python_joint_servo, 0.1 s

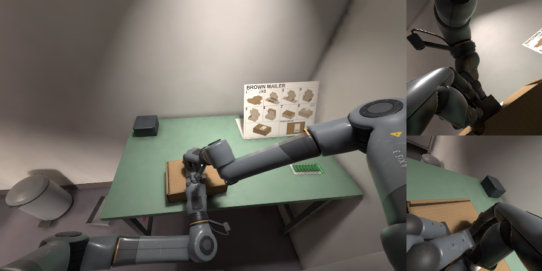R joints 84 48 -111 115 25 -34 80, 495 36 93, 2 2 -100, 70 71 3, 27, tips 16 24 124, 25 68 124, 6 68 125, -15 69 121. L joints 24 29 -88 96 -71 -98 110, 446 23 103, 87 16 -47, -46 -7 -88, 0, tips 16 -35 123, 24 -51 124, 6 -52 123, -13 -42 57. Torso joints 714. Base. Head -1 45. Camera 129 -1 651, 71 -1 -70, -1 -100 0
right.servo_j([1.460, 0.837, -1.933, 2.011, 0.442, -0.590, 1.393])
right.gripper.move(0.027)
right.move_thumb(0.016, 0.024, 0.124)
right.move_index(0.025, 0.068, 0.124)
right.move_middle(0.006, 0.068, 0.125)
right.move_ring(-0.015, 0.069, 0.121)
left.servo_j([0.413, 0.505, -1.530, 1.679, -1.236, -1.715, 1.913])
left.gripper.move(0.000)
left.move_thumb(0.016, -0.035, 0.123)
left.move_index(0.024, -0.051, 0.124)
left.move_middle(0.006, -0.052, 0.123)
left.move_ring(-0.013, -0.042, 0.057)
torso.move(0.714)
base.move(0.000, 0.000, 0.000)
head.move(-0.011, 0.780)

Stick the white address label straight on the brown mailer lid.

right.servo_j([1.426, 0.833, -1.928, 1.993, 0.401, -0.586, 1.405])
right.gripper.move(0.025)
right.move_thumb(0.017, 0.027, 0.124)
right.move_index(0.025, 0.068, 0.125)
left.servo_j([0.415, 0.510, -1.527, 1.694, -1.237, -1.715, 1.905])
left.gripper.move(0.002)
left.move_thumb(0.016, -0.036, 0.122)
left.move_index(0.024, -0.055, 0.125)
left.move_middle(0.006, -0.055, 0.123)
left.move_ring(-0.013, -0.041, 0.057)
